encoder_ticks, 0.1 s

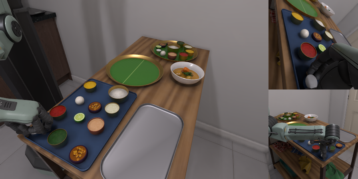R joints 40 6 89 37 -101 -95, 449 -158 25, 0 0 -100, 49 87 0, 31, tips 20 29 149, 31 79 150, 8 79 150, -13 48 80. Torso joints 802. Base. Camera 874 -172 456, -46 60 -65, 77 63 4
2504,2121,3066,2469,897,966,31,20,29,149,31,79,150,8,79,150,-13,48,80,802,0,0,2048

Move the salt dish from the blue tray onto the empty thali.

2504,2121,3073,2470,891,970,15,20,36,148,31,75,149,8,78,149,-13,48,76,802,0,0,2048
